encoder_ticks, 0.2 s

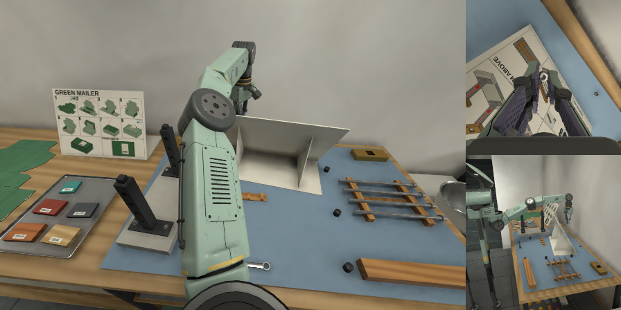R joints -17 115 116 38 55 95 117, 904 -10 181, 0 0 -100, 72 -70 0, 11. Torso joints 600. Base. Camera 241 3 558, 75 3 -66, 3 -100 0
1854,3355,3364,2484,2676,3128,3380,11,600,0,0,2048

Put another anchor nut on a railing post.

1854,3355,3364,2483,2676,3128,3380,0,600,2,35,2047
